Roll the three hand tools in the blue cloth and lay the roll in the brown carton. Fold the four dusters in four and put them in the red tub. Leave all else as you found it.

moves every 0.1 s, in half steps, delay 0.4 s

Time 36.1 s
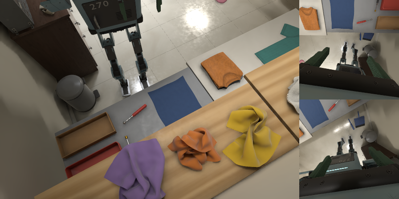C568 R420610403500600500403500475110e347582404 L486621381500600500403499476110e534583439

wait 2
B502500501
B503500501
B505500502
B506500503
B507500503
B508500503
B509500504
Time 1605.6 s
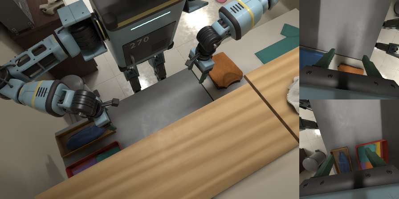C568 R444694307515599501546494411089e361638327 L542694357492598484455511589080e608611403

done
